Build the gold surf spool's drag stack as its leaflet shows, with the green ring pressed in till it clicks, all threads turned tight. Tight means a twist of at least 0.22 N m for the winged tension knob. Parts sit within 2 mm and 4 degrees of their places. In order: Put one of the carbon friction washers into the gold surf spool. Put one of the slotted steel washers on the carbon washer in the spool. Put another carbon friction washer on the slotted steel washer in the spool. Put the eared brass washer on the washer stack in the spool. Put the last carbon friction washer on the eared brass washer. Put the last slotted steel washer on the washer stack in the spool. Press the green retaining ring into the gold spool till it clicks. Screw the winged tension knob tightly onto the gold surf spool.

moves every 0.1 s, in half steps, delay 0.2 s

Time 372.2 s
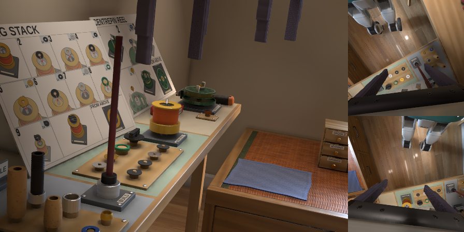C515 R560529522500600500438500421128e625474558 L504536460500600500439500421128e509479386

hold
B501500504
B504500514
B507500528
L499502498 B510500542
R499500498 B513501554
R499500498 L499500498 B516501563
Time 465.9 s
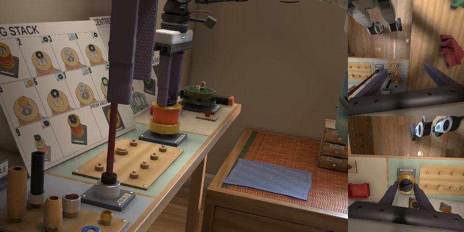C515 R505576551500600500465500406054e575498577 L493536397500600500490500401128e536478337

R498502500500500500486
hold
R500500500
hold
hold
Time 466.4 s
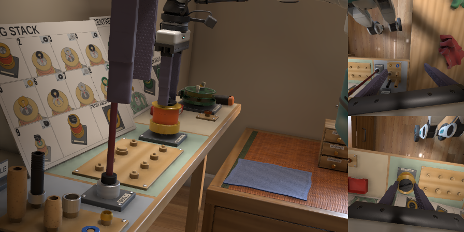C515 R505576551500600500470500404054e575498577 L493536397500600500490500401128e536478337

hold
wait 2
R500500500500528500500
R500500500500556500500
R500500500500582500500
R500500500500598500500
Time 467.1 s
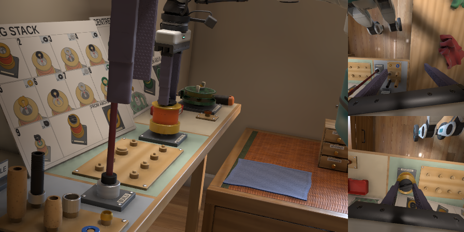C515 R505576551500600500463500407047e575498577 L493536397500600500490500401128e536478337

R500500500500606500500
R500500500500608500500e502496500
R500500500500608500500 Le498506500
R500500500500606500500
R500500500500606500500e502498500
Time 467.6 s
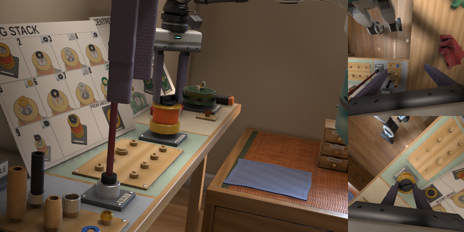C515 R505576551500600500404500471047e575498577 L492536397500600500490500401128e536478337

R500500500500608500500
R500500500500608500500
R500500500500608500500
R500500500500608500500e502496500
R500500500500606500500
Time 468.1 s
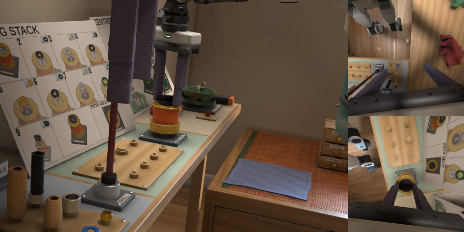C515 R505576551500600500424500565047e575498577 L493536397500600500490500401128e536479337

R500500500500606500500
R500500500500608500500
R500500500500608500500
R500500500500608500500e500494500 Le502500500
R500500500500608500500
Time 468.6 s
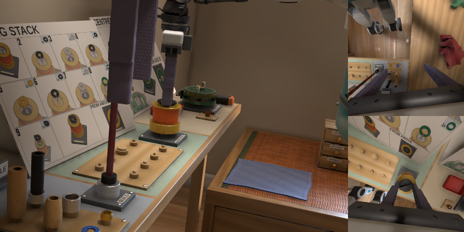C515 R505576551500600500514500599047e575498577 L493536397500600500490500401128e536478337

R500500500500608500500
R500500500500608500500
R500500500500606500500
R500500500500606500500e500498500
R500500500500608500500 Le498506500
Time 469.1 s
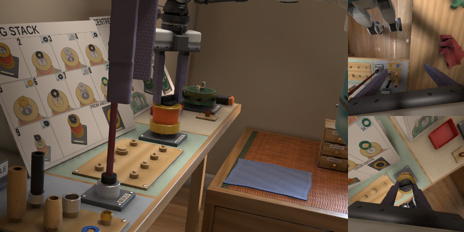C515 R505576551500600500591500540047e575498577 L493536397500600500490500401128e536478337

R500500500500608500500
R500500500500604500500e497494497
R500500500500590500500
R500500500500570500510
R500500500500538500507
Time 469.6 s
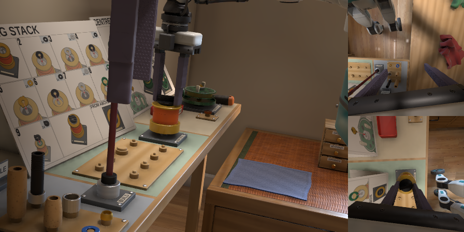C515 R505576551500600500584500445047e575497577 L492536397500600500490500401128e536479337

R500500500500512500500
hold
hold
hold
R500500500500474500500
R500500500500444500500
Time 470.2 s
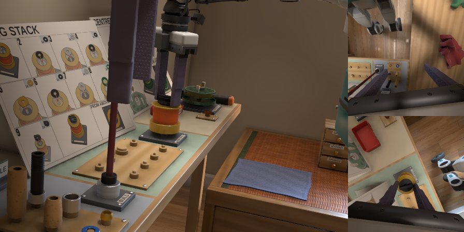C515 R505576551500600500562500421054e575497577 L492536397500600500490500401128e536479337

R500500500500420500500
R500500500500404500500
R500500500500396500500
R500500500500394500500e500498500
R500500500500394500500
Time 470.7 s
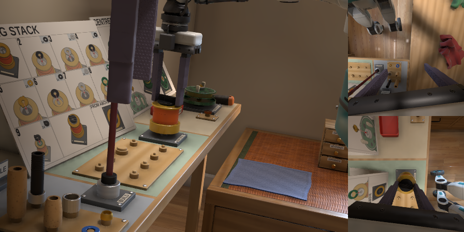C515 R505576551500600500594500466054e575498577 L493536397500600500490500401128e536479337

R500500500502394500500
R500500500502394500500
R500500500500394500500e502496500
R500500502500394500500
R500500502500394500500
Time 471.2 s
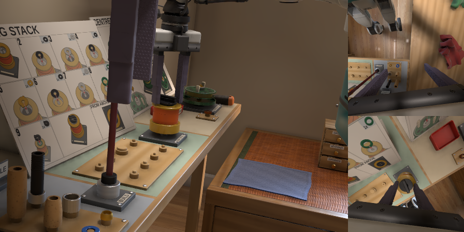C515 R505576551500600500580500560054e575498577 L493536397500600500490500401128e536479337

R500502500500394500500
R500500500500394500500
R500500500500394500500
R500500500498394500500e500494500 Le502500500
R500500500500394500500
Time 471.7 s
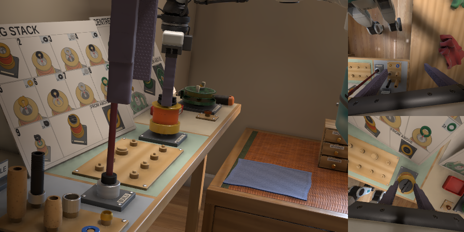C515 R505576551500600500493500600054e575498577 L493536397500600500490500401128e536479337

R498498500500394500500
R500500500500394500500
R500500500500396500500
R500500500500396500500
R500500500500394500500e500498500
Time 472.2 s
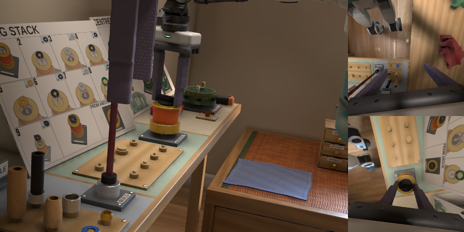C515 R505576551500600500412500548054e575498577 L493536397500600500490500401128e536479337

R500500500500394500500
R500500500500394500500
R500500500500394500500
R500500500500396500500e500496498
R502500500500412500500
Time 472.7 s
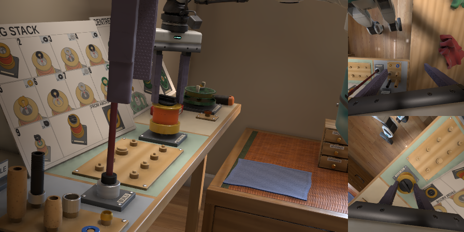C515 R505576551500600500412500453054e575498577 L493536397500600500490500401128e536478337

R500500500502432500500
R500500500502462500500
hold
R500500500500498500500
R500500500500500500476
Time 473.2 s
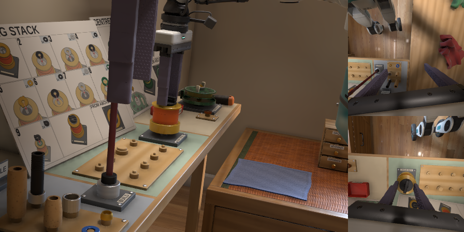C515 R505576551500600500463500407054e575498577 L493536397500600500490500401128e536478337

hold
hold
hold
hold
hold
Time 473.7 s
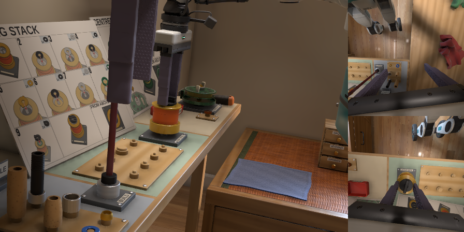C515 R505576551500600500464500407047e575498577 L493536397500600500490500401128e536478337

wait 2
R500500500500526500500
R500500500500554500500
R500500500500578500500
R500500500498594500500
R500500500498602500500e498494500 Le502500500
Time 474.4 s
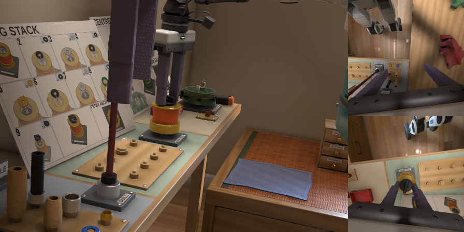C515 R505576551500600500440500420046e575498577 L493536397500600500490500401128e536478337

R500500500500604500500
R500500500500604500500
R500500500500602500500
R500500500500602500500
R500500500500604500500
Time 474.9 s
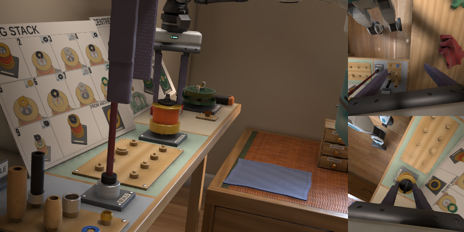C515 R505576551500600500400500502046e575498577 L493536397500600500490500401128e536478337

R500502500500604500500e497494497
R500502500500604500500
R500502500500604500500
R500502500500602500500
R500502500500602500500
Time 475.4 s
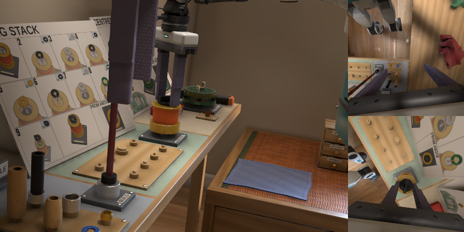C515 R505576551500600500445500584046e575497577 L493536397500600500490500401128e536478337

R500502500500604500500
R500502500500604500500e502496500
R500502500500604500500
R500502500500602500500
R500502500500602500500
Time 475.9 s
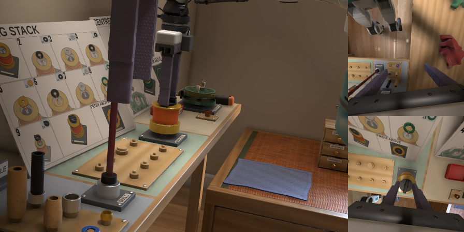C515 R505576551500600500538500593046e575498577 L493536397500600500490500401128e536478337

R500502500500604500500
R500502500500602500500e502498500
R500502500500592500500 Le498506500
R500502500500582500500
R500502500500568500500
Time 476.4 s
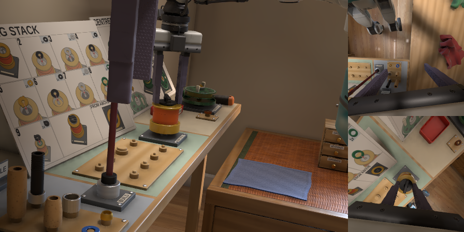C515 R505576551500600500597500523046e575498577 L492536397500600500490500401128e536478337

R500502500500554500500
R500502500500544500500
R500502500500534500500e500494500 Le500500500
R500502500500520500500
hold
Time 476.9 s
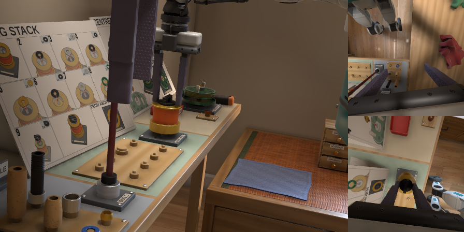C515 R505576551500600500596500473046e575498577 L493536397500600500490500401128e536479337

hold
hold
hold
hold
hold
R500502500500506500500
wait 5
R500500500500504500516
hold
hold
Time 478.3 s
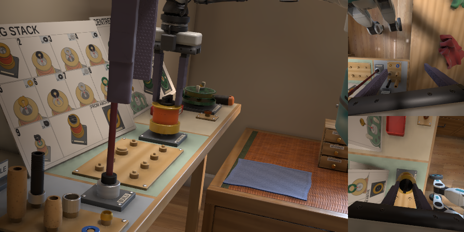C515 R505576551500600500595500468046e575497577 L493536397500600500490500401128e536479337

hold
hold
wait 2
R500496500
R500482500
R500464500
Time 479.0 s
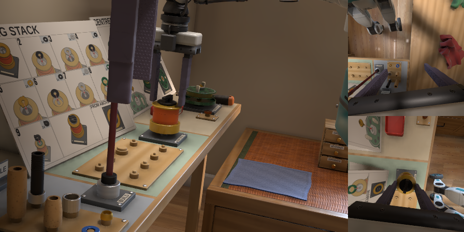C515 R505576551500600500594500466062e575497577 L493536397500600500490500401128e536479337

R505446497
R511432488
R524428475
R538432460
R551442450
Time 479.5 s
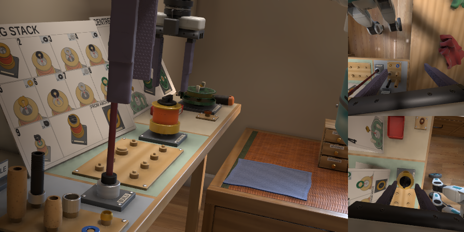C515 R506565550500600500594500466062e576494577 L492536397500600500490500401128e536479337

R554450447
R551458450
R540468460
R527478471
R516488485
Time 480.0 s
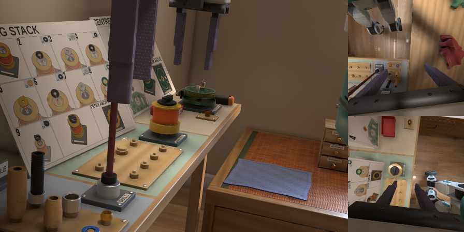C515 R518550539499600501594501466062e581491579 L493536397500600500490500401128e536479337

R506496493498500500500
hold
hold
hold
hold
